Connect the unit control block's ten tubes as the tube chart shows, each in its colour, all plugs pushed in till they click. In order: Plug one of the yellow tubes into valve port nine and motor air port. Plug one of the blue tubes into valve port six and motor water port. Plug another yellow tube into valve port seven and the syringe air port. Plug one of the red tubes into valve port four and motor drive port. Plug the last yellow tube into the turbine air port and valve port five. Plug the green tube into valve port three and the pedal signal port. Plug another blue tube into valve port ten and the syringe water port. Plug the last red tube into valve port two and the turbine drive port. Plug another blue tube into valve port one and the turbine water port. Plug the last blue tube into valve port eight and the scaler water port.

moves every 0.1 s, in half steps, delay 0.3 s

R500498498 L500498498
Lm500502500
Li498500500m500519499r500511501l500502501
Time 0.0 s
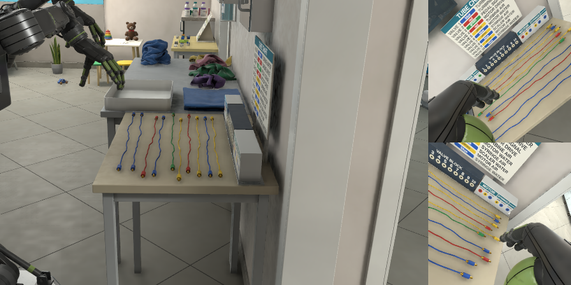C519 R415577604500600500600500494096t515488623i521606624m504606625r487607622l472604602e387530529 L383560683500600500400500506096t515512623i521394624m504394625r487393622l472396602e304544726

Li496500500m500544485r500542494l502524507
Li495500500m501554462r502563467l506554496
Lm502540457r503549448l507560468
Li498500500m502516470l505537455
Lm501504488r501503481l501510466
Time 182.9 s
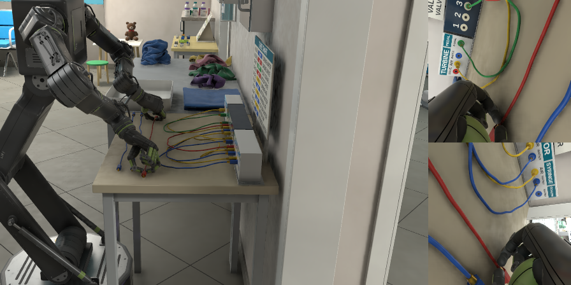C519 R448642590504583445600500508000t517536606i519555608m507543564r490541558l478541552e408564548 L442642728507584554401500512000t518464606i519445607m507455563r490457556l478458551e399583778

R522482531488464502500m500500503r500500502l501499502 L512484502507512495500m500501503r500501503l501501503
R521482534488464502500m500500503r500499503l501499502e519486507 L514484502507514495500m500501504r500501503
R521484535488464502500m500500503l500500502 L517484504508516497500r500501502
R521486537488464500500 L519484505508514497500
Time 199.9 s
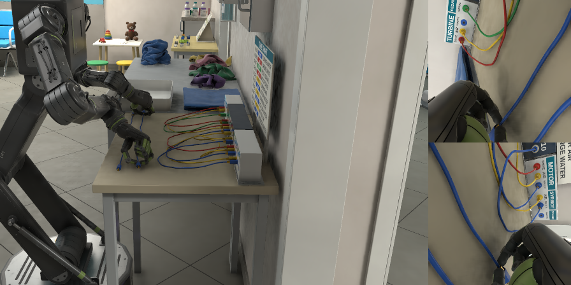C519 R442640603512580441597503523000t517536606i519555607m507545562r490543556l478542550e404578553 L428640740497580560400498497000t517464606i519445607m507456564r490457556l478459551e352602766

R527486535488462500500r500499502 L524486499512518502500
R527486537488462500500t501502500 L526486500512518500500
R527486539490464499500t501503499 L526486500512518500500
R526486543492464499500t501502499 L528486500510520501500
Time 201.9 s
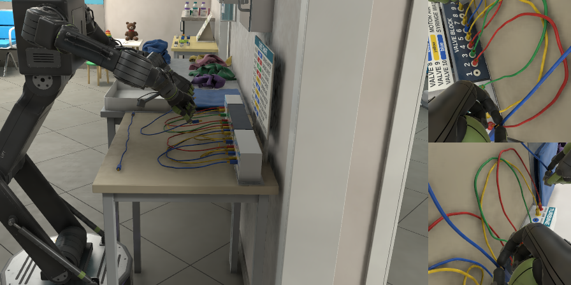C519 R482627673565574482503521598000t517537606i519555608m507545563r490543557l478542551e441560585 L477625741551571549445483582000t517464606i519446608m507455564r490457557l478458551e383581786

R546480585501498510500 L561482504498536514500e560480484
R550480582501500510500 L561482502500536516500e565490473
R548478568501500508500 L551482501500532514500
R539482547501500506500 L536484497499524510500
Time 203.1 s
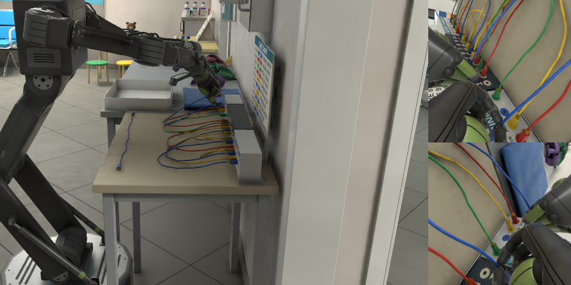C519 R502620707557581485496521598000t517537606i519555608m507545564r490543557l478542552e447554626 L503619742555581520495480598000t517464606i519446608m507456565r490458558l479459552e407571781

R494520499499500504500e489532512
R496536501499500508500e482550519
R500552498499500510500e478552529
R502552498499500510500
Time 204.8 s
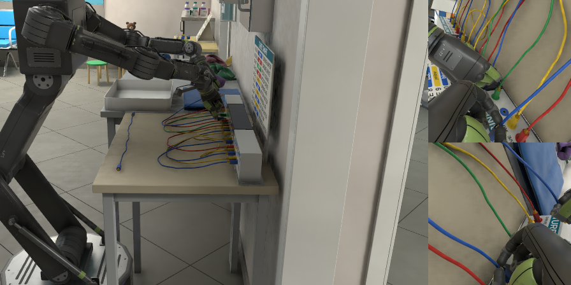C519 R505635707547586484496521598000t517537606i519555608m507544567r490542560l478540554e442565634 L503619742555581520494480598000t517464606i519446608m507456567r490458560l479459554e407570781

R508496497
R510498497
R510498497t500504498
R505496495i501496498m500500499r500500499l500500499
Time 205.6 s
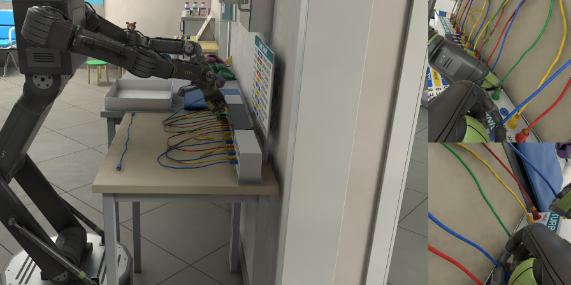C519 R507635708547587484495521598000t519536606i519555608m507544566r490542559l478540554e440565639 L503619742555581520494480598000t517464606i519446608m507456567r490458560l479459554e407571781

R521494491502496482500i501492496m500500498l500500499
R529494488501498480500
R534494483500498482500r500500499
R530494484500500488500t499509496
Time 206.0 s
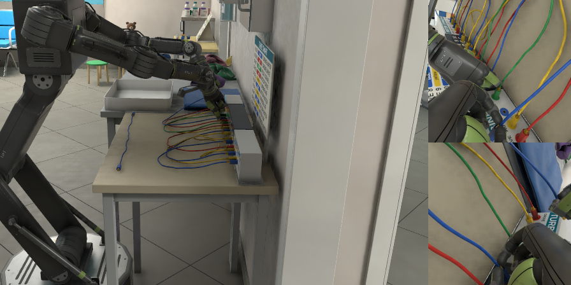C519 R508635708550585485495521598000t519537606i519555607m507545564r490543557l478541552e440565639 L503619742555581520494480598000t517464606i519446608m507456567r490458560l479459554e407571780

R528494484
R518494487
R503496490499502496500
R495496493
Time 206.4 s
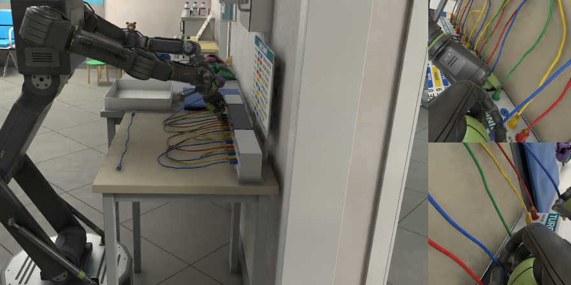C519 R509635708558580487495520598000t520536606i519554606m507545563r490543556l478541551e440567637 L502619742555581520494480598000t517464606i519446608m507456567r490458560l479459554e407571780

R489496493
hold
R491494495t500507496i502493496l501501500
Rt500505498i501495497
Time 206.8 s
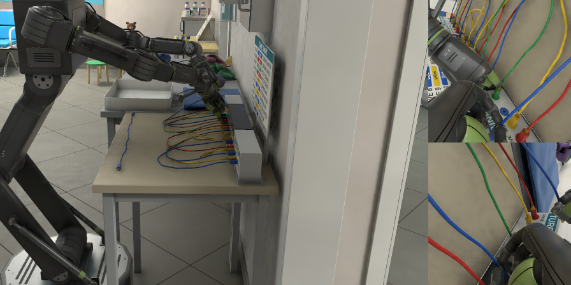C519 R509635708559579486495520598000t519537606i519555608m507545563r490543556l478541551e441567634 L503619742555581520494480598000t517464606i519446608m507456567r490458560l479459554e408571780

Ri501494497
Rt501506497
Rt501504498i501496497m500500502r500500501l500499501
Rt501499499i500502498m499499506r500499504l501498503
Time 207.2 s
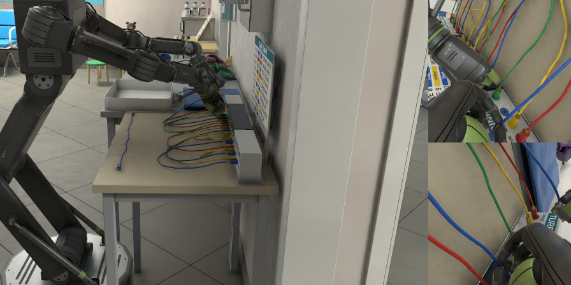C519 R508635707559579486496521598000t517538606i519555608m507545563r490543556l478542551e442567632 L503619742555581520494480598000t517464606i519446608m507456567r490458560l479459554e407570781

Rt500495500i499506499m500497508r500498508l501498506
Rt501495500i499507500m500499508r500498507l500499504
Rt500496501
Rt500498500i500502500m500501503r500500502l500500502
R496490499r500500502
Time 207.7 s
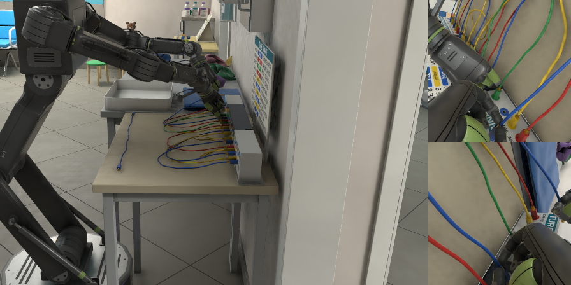C519 R508635708559579486496520598000t517536606i519557607m506543569r490541560l479540554e442567632 L503619742555581520494480598000t517464606i519446608m507456567r490458560l479459554e407570781

R492482497
R489476493502506502500l500500501 L496500488500502502500
R488476487506512503500 L495504476501502504500
R485472478513520506500 L495516462501500506500
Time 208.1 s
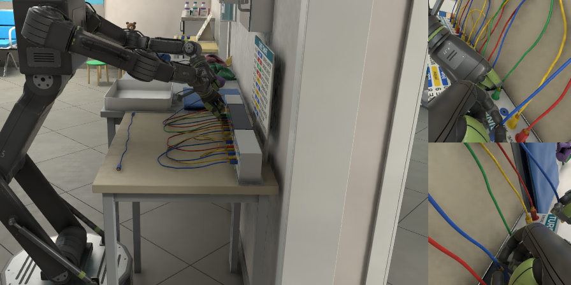C519 R508634708559579486496521598006t517532606i518562608m507543574r490540565l479540558e442567632 L503619742555581520494480598000t517464606i519446608m507456567r490458560l479459554e407570781

R482464470517528508500l500499501 L496526454501500508500
R481462462519532509500e511496444 L499538460501502510500
R482464460519532509500 L502546471499502510500
R489470467517526508500 L502544484499502510500
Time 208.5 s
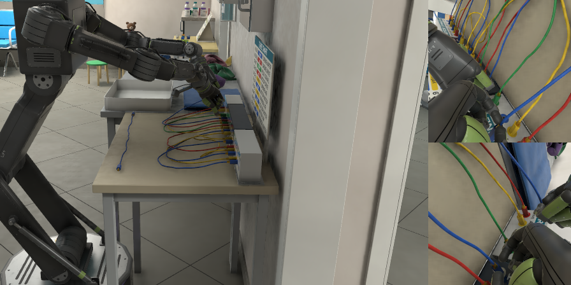C519 R505629705556582485504515599006t517532606i518562608m507543574r490540566l478540559e444565625 L502621738553583520496480598000t517464606i519446608m507456567r490458560l479459554e409572779

R493474479513518506500l501500500 L503530492
R494484489506510503500 L502516498500500502500
R497492496502504502500
R498498498
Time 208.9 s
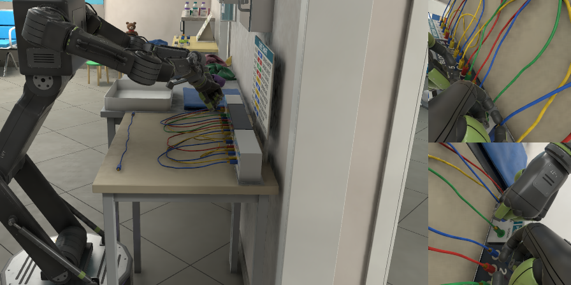C519 R502622698547587486525502597006t517532606i518562608m507543574r490540566l478539559e445565613 L503631732546587519499479598000t517464606i519446608m507456567r490458560l479459554e414575772

hold
hold
hold
hold
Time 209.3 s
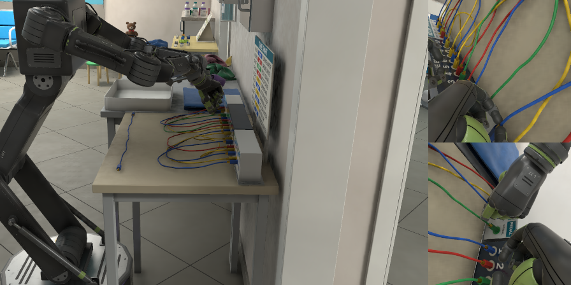C519 R502620697545588486530500595006t517532606i518562608m507543574r490540566l479539559e445565611 L503634732545587519499479598000t517464606i519446608m507456567r490458560l479459554e414576771

L498494498
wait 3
L504500497500498502500
L508502497
L508500497
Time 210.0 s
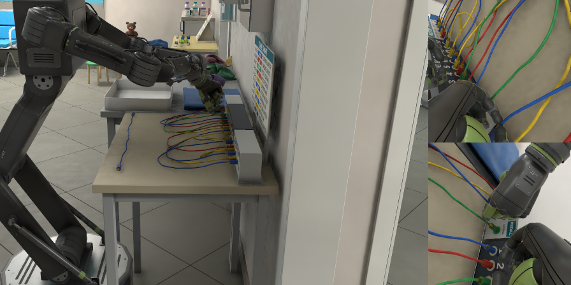C519 R502620697545588486530500595006t517532606i518562608m507543574r490540566l479539559e445565611 L503633732545587519499479598000t517464606i519446608m507456567r490458560l479459554e414576771

L508496497
L508496499
L506496499
L508496499
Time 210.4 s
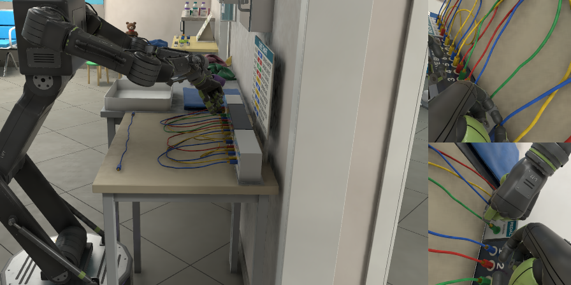C519 R502620697545588486530500595006t517532606i518562608m507543574r490540566l479539559e445565611 L504634731544588519498479598000t517464606i519446608m507456567r490458560l479459554e416576770

L512496498
Lt500497499i501504498m500500501
hold
Lt499496499m500499499r500500499l500500499
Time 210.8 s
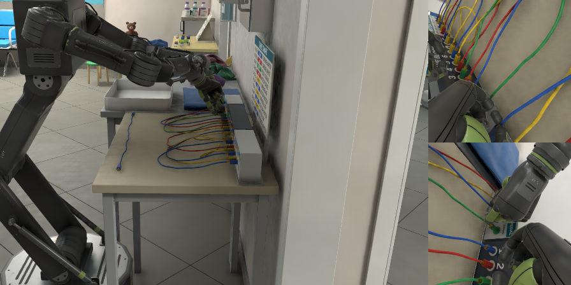C519 R501620697545588486530500595006t517532606i518562608m507543574r490540566l479539559e445565611 L506634732544588519498479598000t518464606i519445608m507456567r490458560l479459554e417576768

Lt499495498i501505497m500499498
L504496499500500498500t499494497i501506496m500499497r500499498l500499498
L512492498500500488500t499492496i501508495r500499498
L520490499501500478500i501508496m500500498
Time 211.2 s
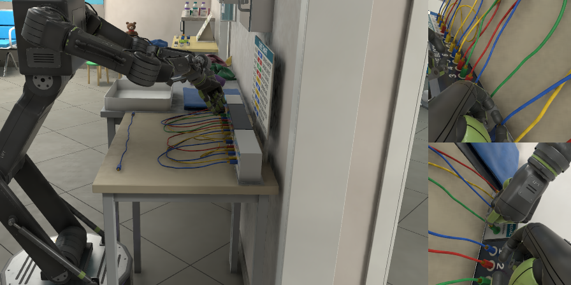C519 R501620697545588486530500595006t517532606i518562608m507543574r490540566l479539559e445565611 L507634732544588519498479598000t519464606i519446608m507456567r490458559l479459554e418576768

L527488502501500476500t499491496r499500498l500500499
L531488504502500482500m500500499
L527490504500500488500
L525490503
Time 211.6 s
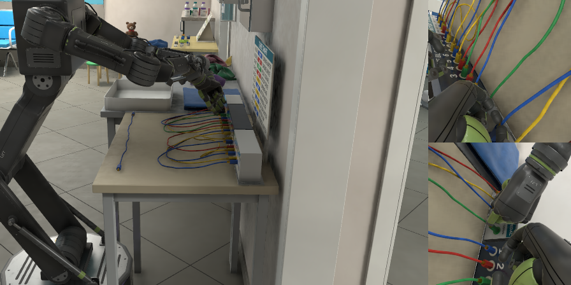C519 R501620697545588486530500595006t517532606i518562608m507543574r490540566l479539559e445565611 L508634731551584519497479598000t519464607i519446607m507455564r490457557l478458552e416577768

L512492502
L498494500
L490496499
L486496498
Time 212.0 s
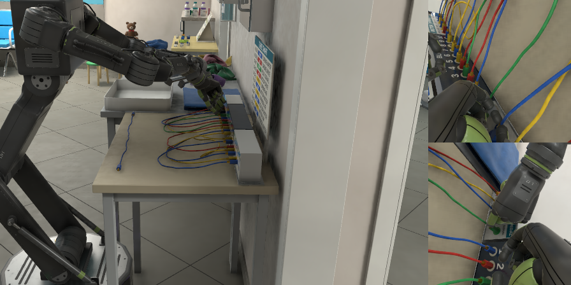C519 R501620697545588486530500595006t517532606i518562608m507543574r490540566l479539559e445565612 L509634731556580519497479598000t520464606i519446607m507455563r489458556l478459551e415578769

hold
Lt500493496i501506497m500500499r500499500
L491496495t501492496i502507496
Lt501491495i502508495
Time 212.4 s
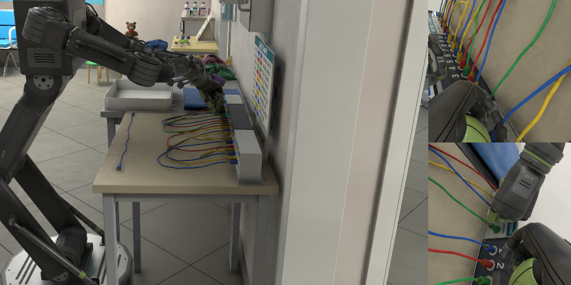C519 R502621697544589486530500595006t517532606i518562608m507543574r490540566l479539559e445565611 L508634731558579519496479598000t518464607i519446608m507455563r489458556l478459551e413579771

hold
Lt501494496i500504496m500500503r500501502l500500501
Lt501500499i499498499m500501506r501504504l501503503
Lt501504501i499492500m500503509r500502508l501502507
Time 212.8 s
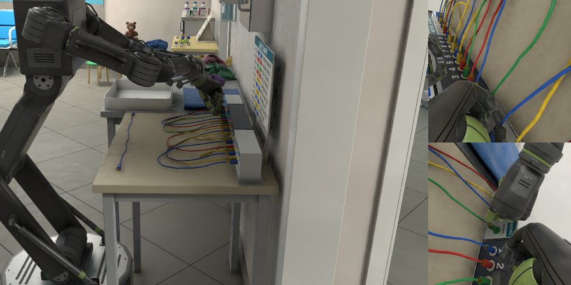C519 R502620697545588486530500595006t517532606i518562608m507543574r490540566l479539559e445565611 L508633731558579519496479598000t517464607i520447608m507455562r490457556l478459551e412579771

Lt501505501i499491500m499501509r500501507
Lt500504499i498492500l500500504
Li498494500r500500502
Li498496500l500500501
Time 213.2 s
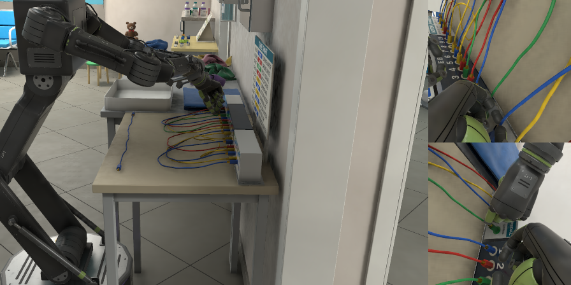C519 R502620697545588486530500595006t517532606i518562608m507543574r490540566l479539559e445565611 L507633731558579519496479598000t518464607i519444607m507457569r490460561l479461555e412579772

L497496496r500500501
L495488497t500500501i499498501
R495496497500502500500 L492480497500498500500
R482494488500506500500 L486474498500492498500i499499501
